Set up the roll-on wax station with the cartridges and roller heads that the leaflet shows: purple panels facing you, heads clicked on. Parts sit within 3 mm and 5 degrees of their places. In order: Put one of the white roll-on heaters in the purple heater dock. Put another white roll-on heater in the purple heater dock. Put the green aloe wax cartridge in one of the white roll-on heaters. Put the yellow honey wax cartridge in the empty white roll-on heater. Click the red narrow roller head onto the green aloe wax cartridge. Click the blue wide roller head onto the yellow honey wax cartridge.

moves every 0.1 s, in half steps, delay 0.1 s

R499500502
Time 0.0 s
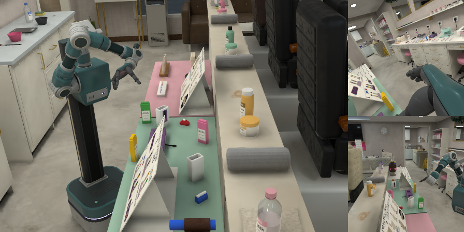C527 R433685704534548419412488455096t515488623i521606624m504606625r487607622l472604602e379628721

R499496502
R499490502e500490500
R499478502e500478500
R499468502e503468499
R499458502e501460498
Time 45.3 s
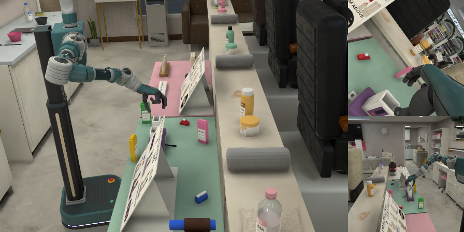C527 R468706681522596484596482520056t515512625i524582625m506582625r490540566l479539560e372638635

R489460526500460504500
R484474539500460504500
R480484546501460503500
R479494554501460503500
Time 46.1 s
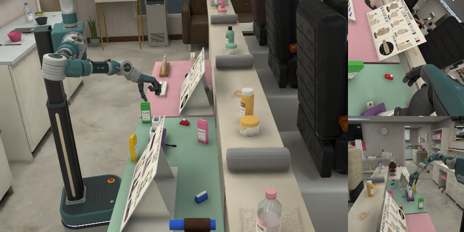C527 R462700698523597496574486566056t515512625i524582625m506583625r490540566l479539560e370634635

R477500558500460500500
R475502557500460500500
R475504557500460500500
R478510556500460500500
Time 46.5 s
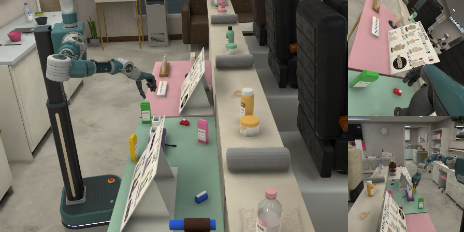C527 R457700711524597502550486586056t515512625i524582625m506583625r490540566l479539560e376637636

R479516554501460498500
R479524550499460497500
R479530550499460497500
R480532548500462496500
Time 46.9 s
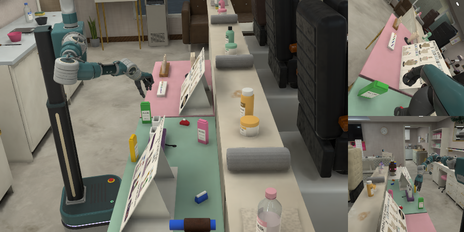C527 R453705721523597508524486596056t515512625i524582625m506583625r490540566l479539560e384641636

R481532544500466496500
R484530535500472496500
R487528525499480497500
R493520514500488500500
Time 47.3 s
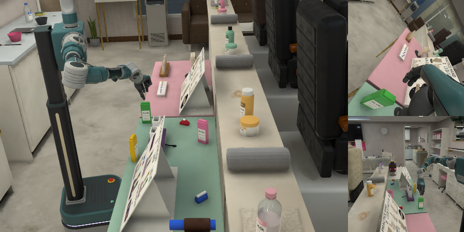C527 R451710727524596513505486599056t515512625i524582625m506583625r491540566l479539560e389645638

R495514509
hold
R496502503
hold
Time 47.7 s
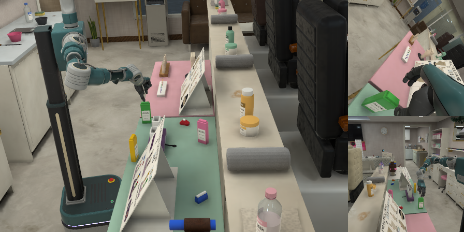C527 R450713729523596514502486599056t515512625i524582625m506583625r491540566l479539560e392647638

hold
R497506501
R496516500498500499500
R496532500
R496542500
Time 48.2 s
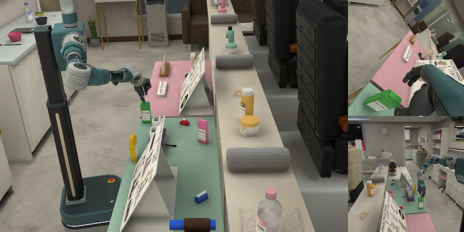C527 R450716728524596513502486599056t515512625i524582625m506583625r490540566l479539560e392647638

R496546500
R497540501
R496528503
R498516504
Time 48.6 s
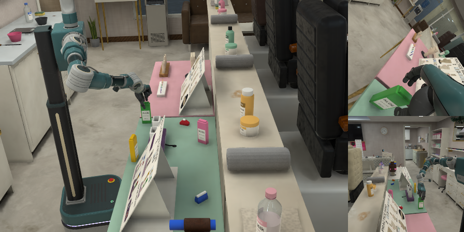C527 R450724728523596513502486599056t515512625i524582625m506583625r490540566l479539560e394650639

hold
hold
hold
Rt502515500i498488501m498488501
Rt503522500i498492502m497491502
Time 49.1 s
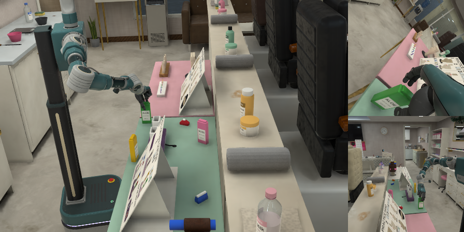C527 R450725728524596513502486599055t515512625i524582625m506582625r490540566l479539560e394650639

Ri499491501m498490502
Ri499488500m500488500
Ri499487499m500487499
Ri499490498m500488497
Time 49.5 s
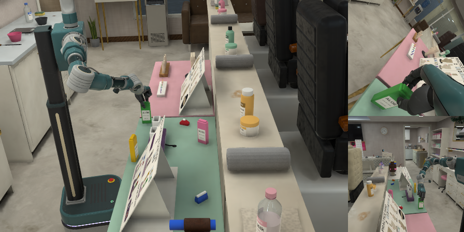C527 R450725728524596513502486599020t518532625i521567627m504567627r491540566l479539560e394650639

Rt499505499i499488497m500485495
Rt499510497i499485495m501484493
Rt499515495i500484494m502484492
Rt499521494i500485494
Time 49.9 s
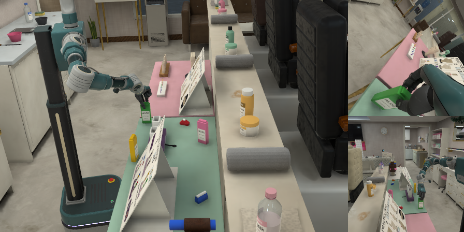C527 R450725728524596513502486599018t518526626i521560626m503559626r490540566l479539560e394650639

Rt499528492i500488495m501489493
Rt499535489i499491497m499492495
hold
R496500503
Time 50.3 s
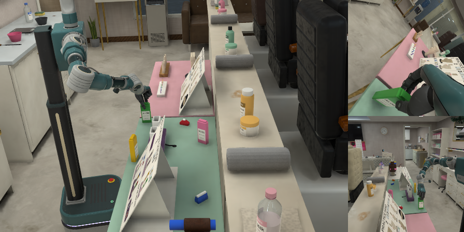C527 R450725728523596513502486599017t517526626i522558625m504559625r490540566l479539560e394650639

hold
R496502503
hold
hold
R498492504
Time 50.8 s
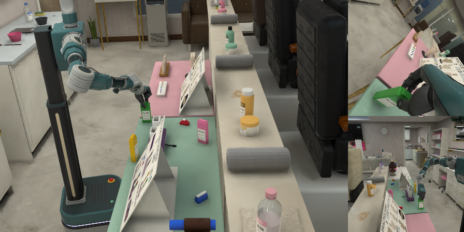C527 R449725728524596513502486599017t516528626i521560626m503560625r490540566l479539560e394650639

R498480499500502500500
R501462494499510502500
R501446485500516504500
R505434473499526506500
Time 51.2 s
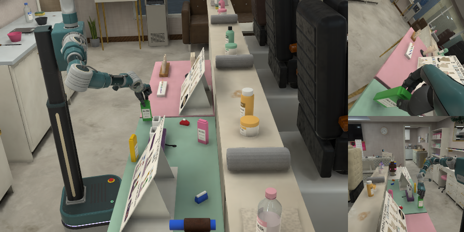C527 R450721727523597512506486599017t516528626i521560626m503560625r490540566l479539560e392649639

R508428463501534507500
R510428460500538509500
R510428460498540508500
R511428458498540508500e451472495
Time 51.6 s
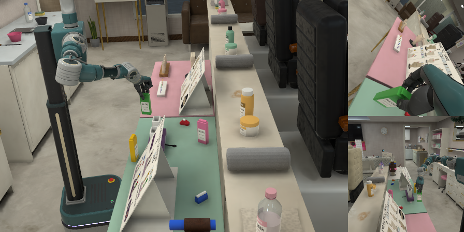C527 R451707719520598507529487595017t516528626i521560626m503560625r491540566l479539560e384641636

R511428458498540508500e451480495
R511430456496540507500
R510436455497540505500
R511448449495540504500
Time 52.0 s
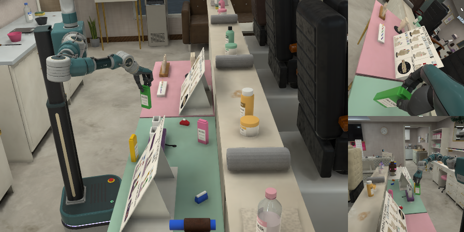C527 R454692709516599500555491583017t516528626i521560626m503560625r491540566l479539560e374636635

R513460441495540504500
R517476432495542504500
R518490426495542504500
R518496422494540503500
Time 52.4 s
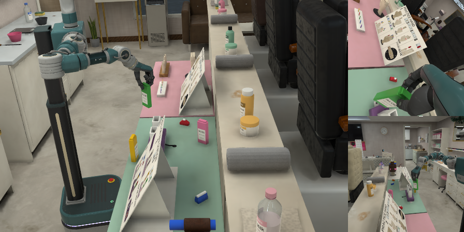C527 R457686696512599495577494564017t516528626i521560626m503560625r491540566l479539560e368633636

R517498421493540501500
R518498422493540501500e479494501
R518498422493540501500e488500501
R518498422493540501500
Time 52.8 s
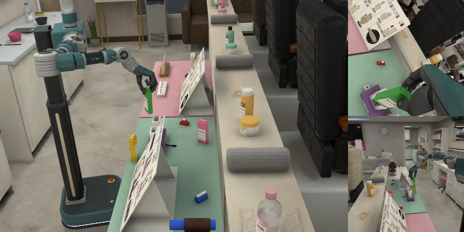C527 R460686679507599488592498540017t516528626i521560626m503560625r491540566l479539560e363631636

R518498422491542500500
R518498422492542498500
R517500423492540498500
R515506433492534498500
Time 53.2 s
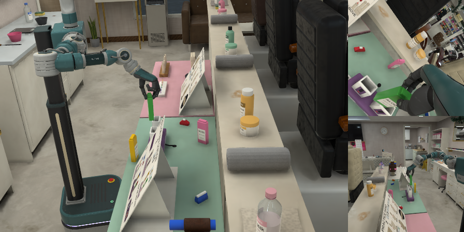C527 R464686663503598482599499512017t516528626i521560626m503560625r491540566l479539560e363631636

R513510446492528498500
R508516463494518499500
R503522481496510500500
R501520494498504499500
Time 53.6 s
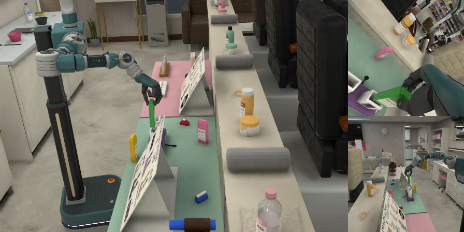C527 R467689652500597478600498494017t516528626i521560626m503560625r491540566l479539560e365631636

R500514500498502499500
hold
hold
hold
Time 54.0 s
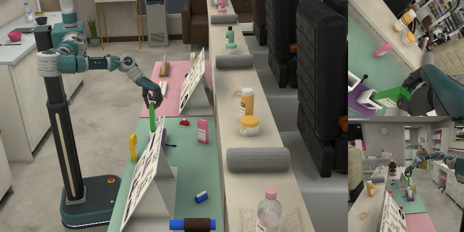C527 R467691651500597477600498493017t516528626i521560626m503560625r491540566l479539560e365631636

hold
hold
hold
R499496502
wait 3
R498500504501500498500
R497504505504498497500
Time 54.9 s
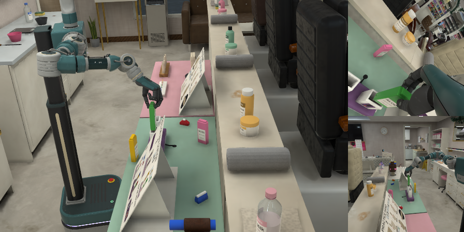C527 R467691651501597477600498493017t516528626i521560626m503560625r491540566l479539560e365631636

R497506505505498498500
R498508504505498498500
R498510504
R496510503
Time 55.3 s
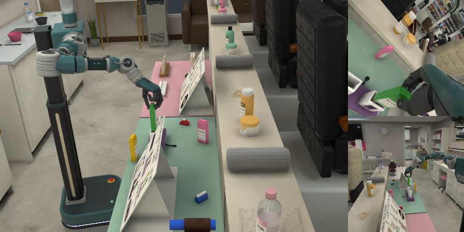C527 R467693652502598480600497494017t516528626i521560626m503560625r491540566l479539560e365631636

R498510504
R499510502
R499508502
hold
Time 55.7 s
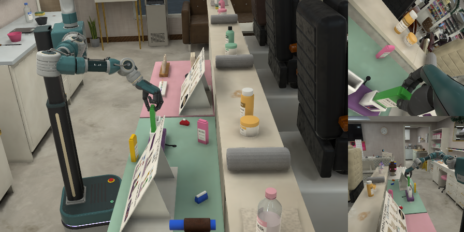C527 R467695652502598481600497494017t516528626i521560626m503560625r491540566l479539560e365631636

hold
hold
R496506503
R496518503
R498536504499500497500
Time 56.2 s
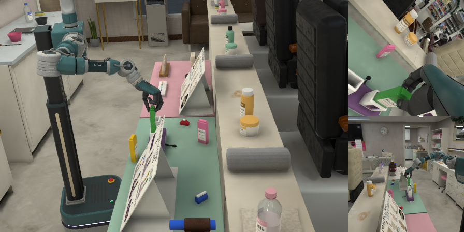C527 R467697652502598480600497495017t516528626i521560626m503560625r491540566l479539560e365631636

R498550504
R496562503
R497566501
R499562502
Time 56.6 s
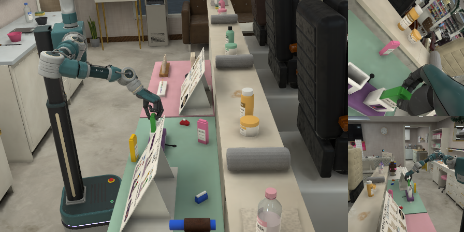C527 R467707652503598480600496495017t516528626i521560626m503561625r491540566l479539560e367632636

R499550502
R498530504
R496514503
hold
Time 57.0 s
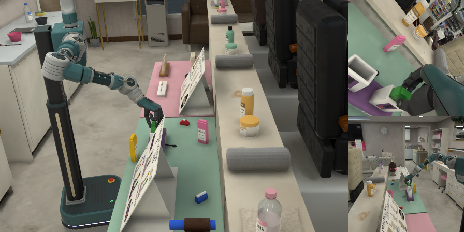C527 R467717652503598480600496495017t516528626i521560626m503561625r491540566l479539560e371634636

R499500502
hold
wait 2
Rt495490499i500509500m500510500
Rt494479497i499508499m500509498
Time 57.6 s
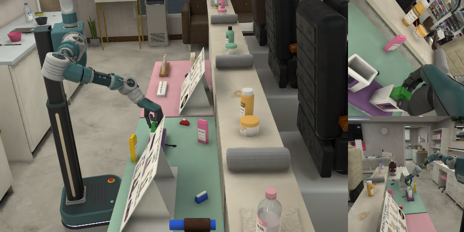C527 R467717652503598480600496495019t516528625i521562626m503562625r491540566l479539560e372634636

Rt495478497i498508499m501509498
Rt498487498i499511500m500511500
Rt498498500i501511501m500510502
Rt499505501i501507501m500506502
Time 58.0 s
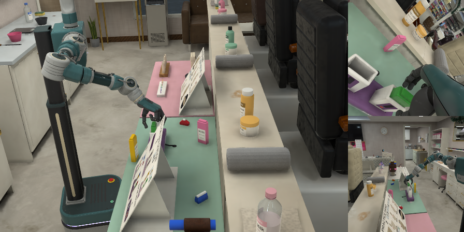C527 R467717652503598480600496495053t510508623i520575625m504577624r491540566l479539560e372634636

Rt499507501
Rt500506500
Rt500504500
hold
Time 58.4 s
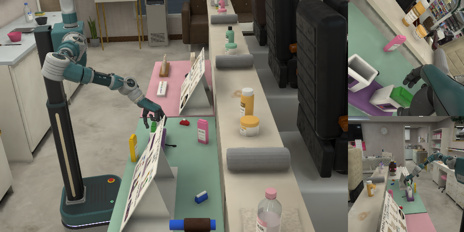C527 R467717652503598480600496495048t510516624i521578626m504578625r491540566l479539560e372634636

hold
R496492503t505497500i503502499m502502500
R496482503e491502500
R494468499i502502500
R488460496501500498500
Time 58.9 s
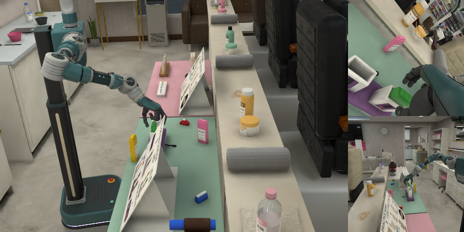C527 R467715652503598480600496495051t514513624i524579625m506580625r491540566l479539560e371634636

R472460488501502494500
R457464482501506489500
R435478469501510485500
R422492459503510481500e405478518
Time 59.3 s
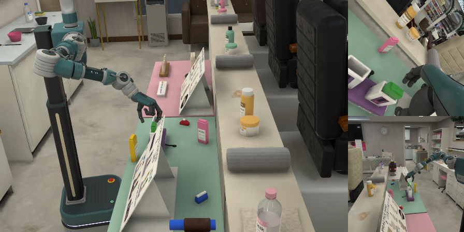C527 R461707649508598481599491492052t514513624i524580626m506580625r491540566l479539560e363630636

R417508457506510480500e399496522
R423518462505510482500
R441526474503508486500
R461528484503506490500
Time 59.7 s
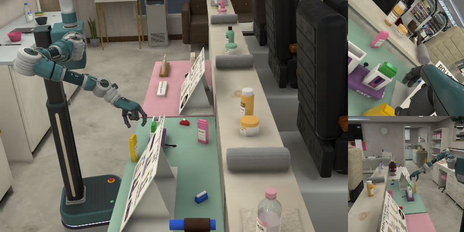C527 R446709641519597483596478484052t514513624i524580626m506580625r491540566l479539560e343629640

R481522493
R493514496
R499506502
R501502503500500500500
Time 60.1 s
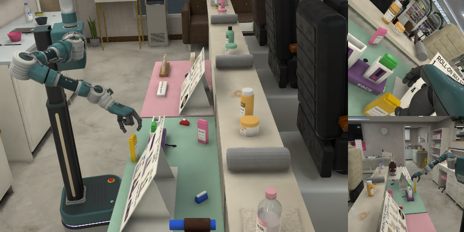C527 R442713639522596483595475482052t514513624i524580626m506580625r491540566l479539560e336633642

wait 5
R501500503
hold
hold
hold
R501506503
R500516504
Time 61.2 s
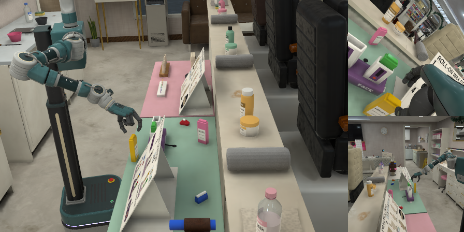C527 R442714639522596483595475482052t514513624i524580626m506580625r491540566l479539560e336634642

R499530506
R500538504
R498542504
R499538502
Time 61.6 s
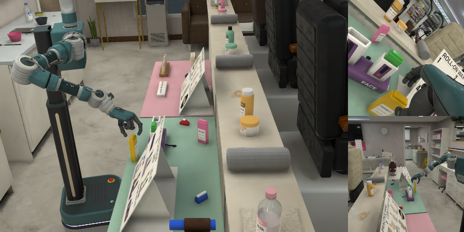C527 R442721639522596483595475482052t514513624i524580626m506580625r491540566l479539560e337640641

R499526502
R501514503
hold
hold
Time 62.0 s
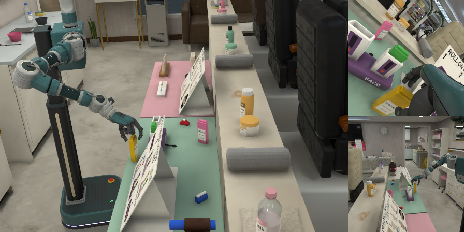C527 R442725640522596483595475482052t514513624i524580626m506580625r491540566l479539560e337643641

R499500502
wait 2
Rt502516501i497488500m498489501
Rt503521501i498491501m498490502
Ri499491501m498490501
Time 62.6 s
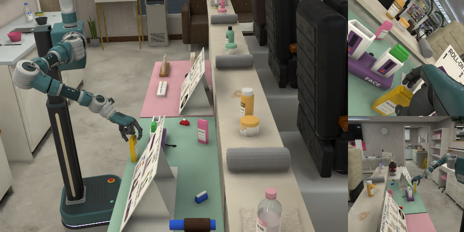C527 R442725639522596483595475482038t516521625i522574626m505575626r491540566l479539560e337643641

Ri500490500m500488499
Ri499489499
Rt500504499i499488498m501487497
Rt500509497i499485496m500486496
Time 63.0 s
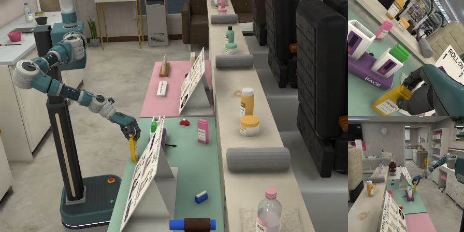C527 R442725640522596483595475482020t517529626i521564627m504564627r491540566l479539560e337643641

Rt500513496i499484495m500486495
Rt499517495i499484494m501485494
Rt499524493i499485494m501487493
Rt500530491i500487494m501490493
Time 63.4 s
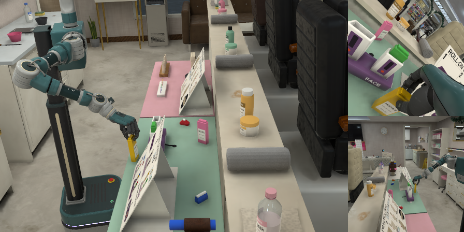C527 R442725640522596484595475482018t517525626i521558625m504557625r491540566l479539560e337643641

hold
hold
R503492504
R504478505498498499500
